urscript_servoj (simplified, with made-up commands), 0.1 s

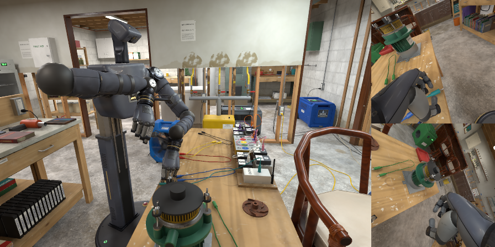R joints 106 54 -108 135 69 -114 111, 396 -291 252, -22 -26 -94, 75 -66 0, 7, tips 18 31 107, 18 64 108, 7 43 74, -10 40 66, -21 39 60. L joints 41 7 -74 91 46 -57 18, 383 -168 24, -24 -13 -96, -50 86 0, 11, tips 17 -29 106, 18 -65 108, 6 -43 74, -10 -40 66, -21 -39 59. Torso joints 738. Base. Camera 873 -814 532, -47 83 -30, 88 48 -3
right: servoj([1.8572, 0.9343, -1.8778, 2.3475, 1.2103, -1.9864, 1.9289])
right: rq_move(236)
right: set_thumb([0.018, 0.031, 0.107])
right: set_index([0.018, 0.064, 0.108])
right: set_middle([0.007, 0.043, 0.074])
right: set_ring([-0.010, 0.040, 0.066])
right: set_little([-0.021, 0.039, 0.060])
left: servoj([0.7074, 0.1307, -1.2859, 1.5897, 0.8004, -0.9870, 0.3105])
left: rq_move(227)
left: set_thumb([0.017, -0.029, 0.106])
left: set_index([0.018, -0.065, 0.108])
left: set_middle([0.006, -0.043, 0.074])
left: set_ring([-0.010, -0.040, 0.066])
left: set_little([-0.021, -0.039, 0.059])
set_torso([0.738])
set_base([0.000, 0.000, 0.0000])

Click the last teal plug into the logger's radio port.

right: servoj([1.8573, 0.9332, -1.8774, 2.3477, 1.2112, -1.9871, 1.9301])
right: set_thumb([0.018, 0.030, 0.106])
right: set_index([0.017, 0.064, 0.108])
right: set_middle([0.007, 0.043, 0.075])
right: set_little([-0.021, 0.039, 0.059])
left: servoj([0.7032, 0.1137, -1.2903, 1.5361, 0.8059, -0.9557, 0.2816])
left: rq_move(226)
left: set_thumb([0.017, -0.029, 0.107])
left: set_middle([0.006, -0.044, 0.074])
left: set_little([-0.022, -0.039, 0.059])
set_base([0.000, 0.000, -0.0002])
